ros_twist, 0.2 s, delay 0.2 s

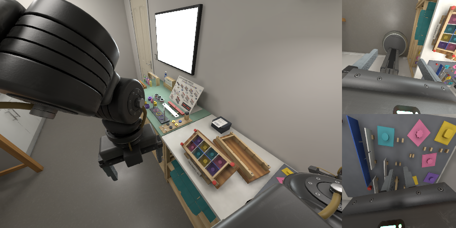R 26 -709 970, 0 0 -100, 44 -90 0, 25. L 316 -19 1284, 0 0 -100, 0 -100 0, 110. Base. Camera 130 -35 1586, 73 -32 -60, -40 -91 0

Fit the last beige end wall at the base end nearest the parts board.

right_twist: {linear: {x: -0.223, y: -0.026, z: -0.038}, angular: {x: 0.03, y: 0.03, z: -0.49}}
right_gripper: {position: 0.025}
left_twist: {linear: {x: 0.000, y: 0.000, z: 0.000}, angular: {x: 0.00, y: 0.00, z: 0.00}}
left_gripper: {position: 0.110}
cmd_vel: {linear: {x: 0.000, y: 0.000}, angular: {z: 0.00}}
